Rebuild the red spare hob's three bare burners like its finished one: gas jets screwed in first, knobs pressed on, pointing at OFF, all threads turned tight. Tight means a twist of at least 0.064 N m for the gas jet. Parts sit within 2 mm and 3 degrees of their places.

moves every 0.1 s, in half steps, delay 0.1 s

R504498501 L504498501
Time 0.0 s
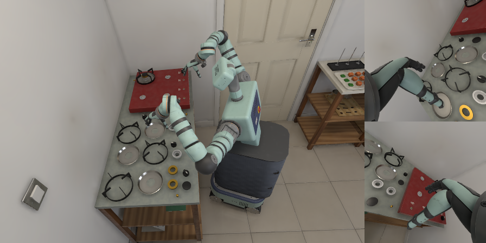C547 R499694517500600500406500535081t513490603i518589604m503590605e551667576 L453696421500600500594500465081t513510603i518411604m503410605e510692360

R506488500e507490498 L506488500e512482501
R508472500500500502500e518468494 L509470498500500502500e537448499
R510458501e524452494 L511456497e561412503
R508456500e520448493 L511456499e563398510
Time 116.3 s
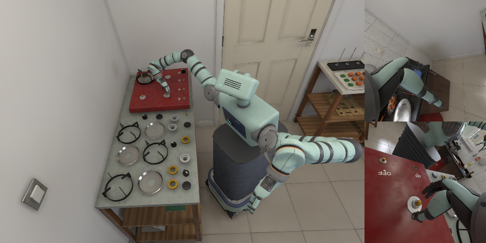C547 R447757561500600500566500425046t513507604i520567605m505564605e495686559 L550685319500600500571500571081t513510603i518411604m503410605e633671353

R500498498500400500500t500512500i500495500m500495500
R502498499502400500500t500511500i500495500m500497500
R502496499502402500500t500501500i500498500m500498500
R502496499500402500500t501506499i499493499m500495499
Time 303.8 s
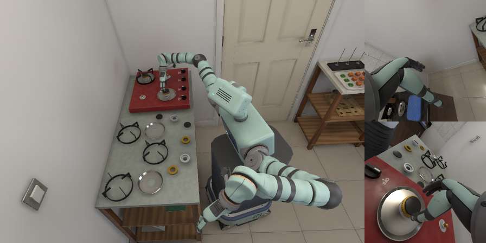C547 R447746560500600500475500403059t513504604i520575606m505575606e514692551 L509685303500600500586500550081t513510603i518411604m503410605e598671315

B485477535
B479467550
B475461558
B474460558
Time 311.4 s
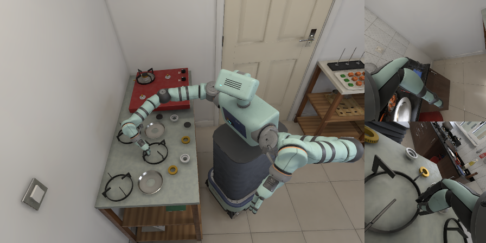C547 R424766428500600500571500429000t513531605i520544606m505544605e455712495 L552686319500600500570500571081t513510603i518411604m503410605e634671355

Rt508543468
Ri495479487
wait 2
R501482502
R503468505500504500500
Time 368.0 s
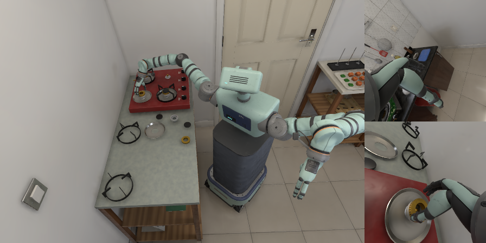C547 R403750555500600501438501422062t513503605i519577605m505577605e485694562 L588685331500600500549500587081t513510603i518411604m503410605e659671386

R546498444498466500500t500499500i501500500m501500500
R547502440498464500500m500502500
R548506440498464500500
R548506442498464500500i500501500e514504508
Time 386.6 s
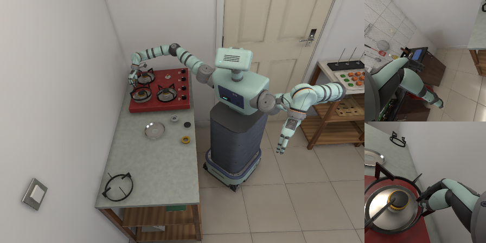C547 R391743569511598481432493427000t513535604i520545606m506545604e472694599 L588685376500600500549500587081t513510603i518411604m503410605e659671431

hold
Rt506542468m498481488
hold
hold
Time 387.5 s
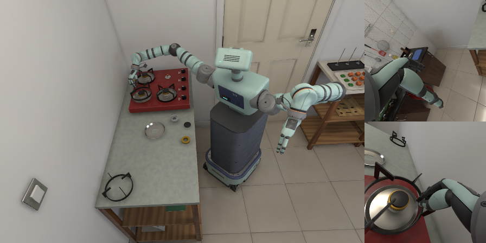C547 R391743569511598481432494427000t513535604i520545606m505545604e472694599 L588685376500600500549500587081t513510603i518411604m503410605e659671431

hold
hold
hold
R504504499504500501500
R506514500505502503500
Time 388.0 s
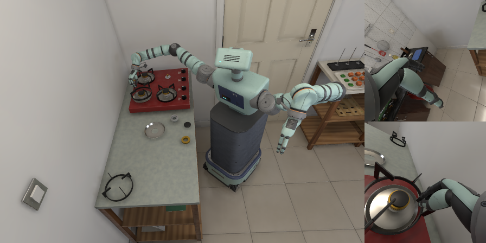C547 R391743569511598482432494427000t513535604i520545606m505545604e472694599 L588685376500600500549500587081t513510603i518411604m503410605e659671431

R506522501505502503500
R504526501
R504522501502500500500
R504514501
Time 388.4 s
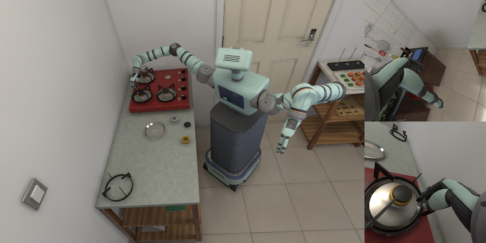C547 R391749569509599485432495427000t513535604i520545606m505545604e473694599 L588685376500600500549500587081t513510603i518411604m503410605e659671431

R504506501
hold
hold
hold
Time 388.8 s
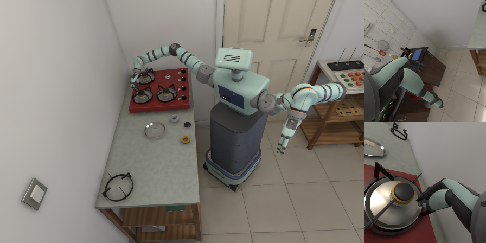C547 R392751569508599486432495427000t513535604i520545606m505545604e473694599 L588685376500600500549500587081t513510603i518411604m503410605e659671431

hold
R500496500i493473483m498481489
R498496500
hold
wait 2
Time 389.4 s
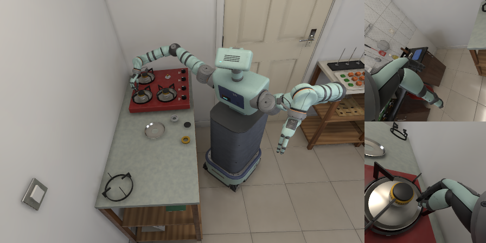C547 R391751569508599486432495427000t513535604i520545606m506545605e472694599 L588685376500600500549500587081t513510603i518411604m503410605e658671431

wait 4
Rt502524488i496485493m499490495
Rt501500500i500499500m500499500
Rt500499500i499501500m500501500
Rt499500500i497502500m499502500
Rt499500499i499502499m500502499
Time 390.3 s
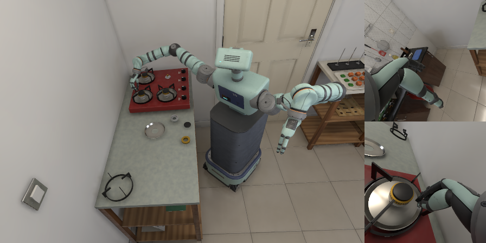C547 R391751569508599486432495427001t514532605i522546606m506546605e472694599 L588685376500600500549500587081t513510603i518411604m503410605e659671431

Rt500499500i500503500m500503500
Rt500491499i499509500m500509500
Rt500489499
Rt500492500m499505501
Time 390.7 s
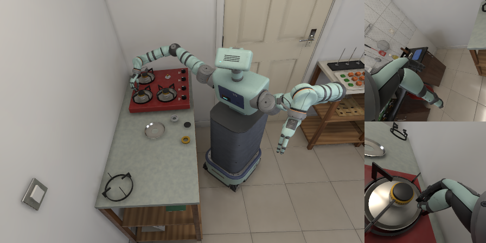C547 R391751569509599486432495427008t513530605i520551606m506551605e472694599 L588685376500600500549500587081t513510603i518411604m503410605e658671431

Rt500497500m499501500
hold
Ri501500500
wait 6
R502498500
hold
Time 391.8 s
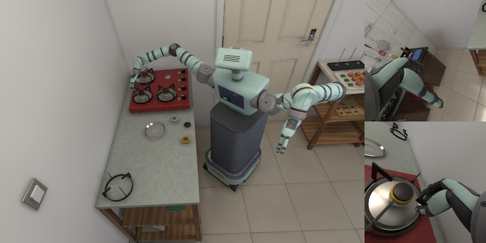C547 R391751569509599486432495427020t513523604i520556606m505555605e472694599 L588685376500600500549500587081t513510603i518411604m503410605e659671431

hold
hold
Rt499504500i500494499m500496500
hold
Rt500504500i500494500m500496500
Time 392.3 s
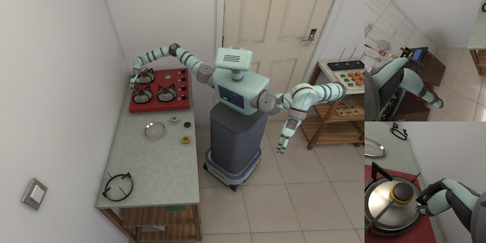C547 R391752569509599486432495427016t513525604i521553605m505553605e472694599 L588685376500600500549500587081t513510603i518411604m503410605e659671431

Rt500504500i499496500m500496500
Rt500504500i499496500m500496500
Rt500504500i500495500m500496500
Rt500504500i500495500m500496500
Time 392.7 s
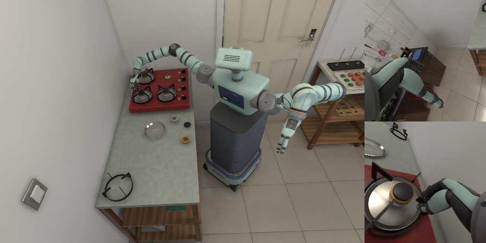C547 R391752569509599486432495427006t513529604i520547605m505548605e472694599 L588685376500600500549500587081t513510603i518411604m503410605e659671431

Rt500504500i500497500m500495500
Ri500501500m500495500
Rt501509497i499495498m500497498
Rt503526487i496486494m499489493
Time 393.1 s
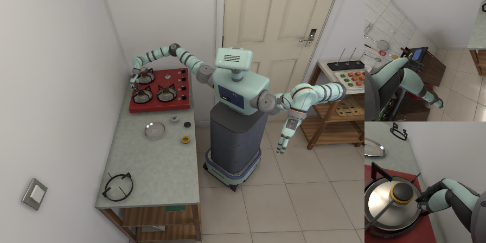C547 R391751569509599486432495427001t513531605i520546606m505545606e472694599 L588685376500600500549500587081t513510603i518411604m503410605e659671431

Rt506539473i494478489m498482487
Rt507541469i495477486m497480485
Ri496475485m497479485
Ri494476486
hold
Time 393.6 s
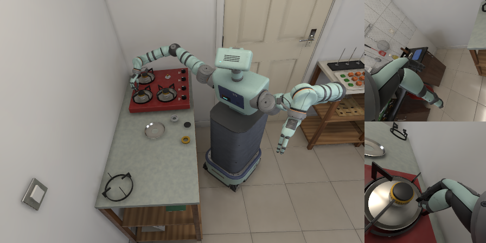C547 R391752569509599486432495427000t513534604i520544605m505544604e472694599 L588685376500600500549500587081t513510603i518411604m503410605e658671431

hold
hold
R502496500500504500500
R502496500500508500500
hold
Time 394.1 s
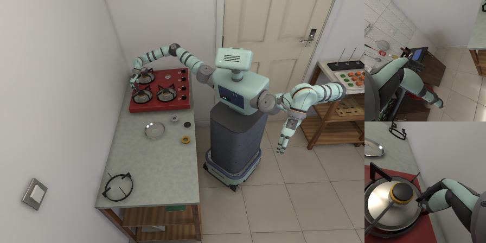C547 R391752569508599485430495429000t513534604i520544605m505544605e472694599 L588685376500600500549500587081t513510603i518411604m503410605e659671431

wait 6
Rt503523488i497488494m499488493
Rt499500500i500499500m500499500
Rt500499500i499501500m500501500
Ri499502500m500502500
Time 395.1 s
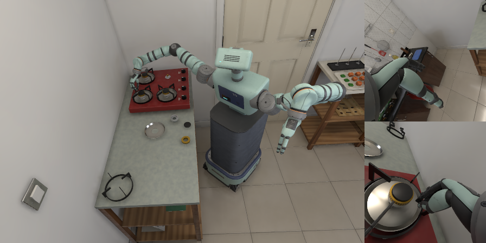C547 R391752569508599485429495430000t512532604i521544606m505545605e473694599 L588685376500600500549500587081t513510603i518411604m503410605e659671431

Rt500500499i500502499m500502499
R501496502t500499500i500503500m500503500
Rt500492500i500510500m500508500
Rt500491500m500508500
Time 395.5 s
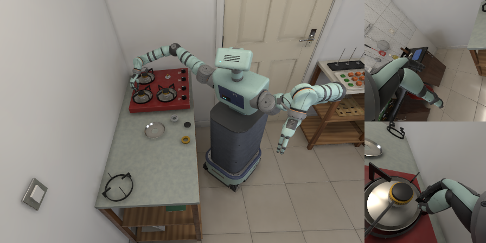C547 R391752569508599485429495430005t512530604i520548605m505548605e473694599 L588685376500600500549500587081t513510603i518411604m503410605e659671431

Rt500494500m500506500
hold
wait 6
Rt500504500i500495500m500496500
hold
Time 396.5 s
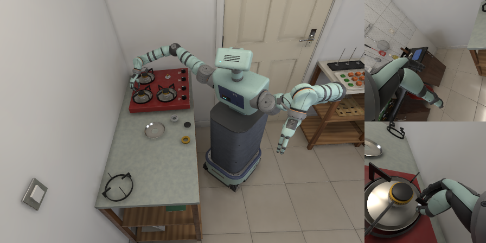C547 R391751569508599485429495430020t512523604i520556605m505556605e473694599 L588685376500600500549500587081t513510603i518411604m503410605e659671431

Ri500494500m500496501
Rt500503501i500494500m500496501
Rt500503501i500494500m500495500
Rt500504500i500494499m500494499
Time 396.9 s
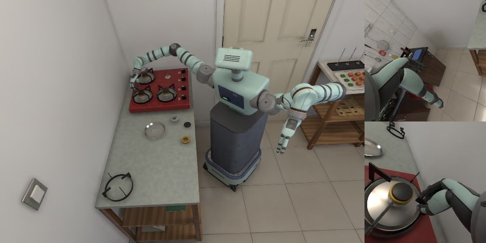C547 R391752569508599485429495430011t512527604i520549606m505551606e473694599 L588685376500600500549500587081t513510603i518411604m503410605e659671431

Rt500506500i499494500m500494500
Rt500506500i499499500m500495500
Rt500502500i499499500m500499500
Rt502519492i497491496m499492495
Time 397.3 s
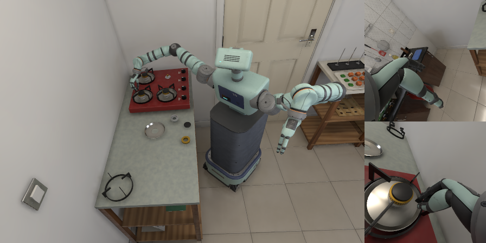C547 R391751569508599485429495430001t512531605i520544606m505545606e473694599 L588685376500600500549500587081t513510603i518411604m503410605e659671431

Rt505534479i495482490m498484489
Rt508542467i494476485m498479484
Rt508541469i494477486
Rt508541469i493476486m497478485
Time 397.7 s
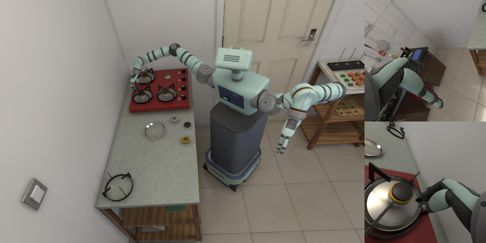C547 R391752569508599485429495430000t512534604i520543605m506544605e473694599 L588685376500600500549500587081t513510603i518411604m503410605e658671431

hold
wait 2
R502494499502506500500
R502494499500510500500
hold
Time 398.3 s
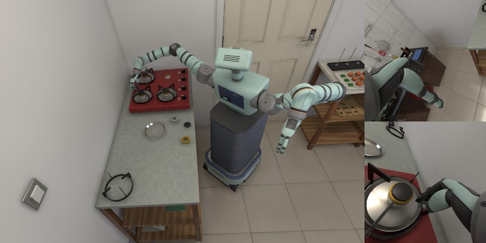C547 R391752569508599486428496431000t512534604i520543605m506544605e473694600 L588685376500600500549500587081t513510603i518411604m503410605e659671431

hold
hold
hold
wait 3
R502494500502504500500
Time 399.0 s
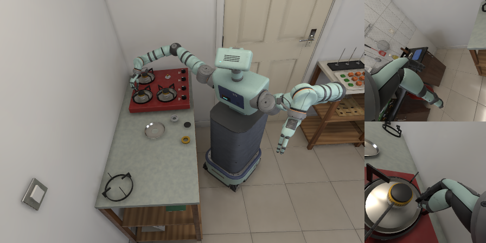C547 R391751569508599485426495433000t512534604i520543605m506544605e474694600 L588685376500600500549500587081t513510603i518411604m503410605e659671431

R502492499502506500500
R502494499500506500500
R502498499500506502500
hold
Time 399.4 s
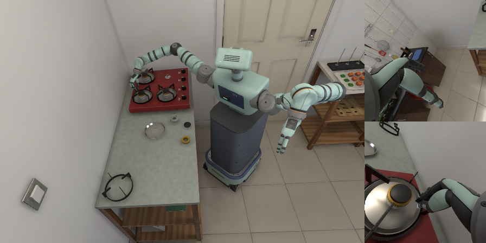C547 R391751569507599485424496435000t512534604i520543605m506544605e474693600 L588685376500600500549500587081t513510603i518411604m503410605e659671431

R502496500500502500500
hold
hold
hold
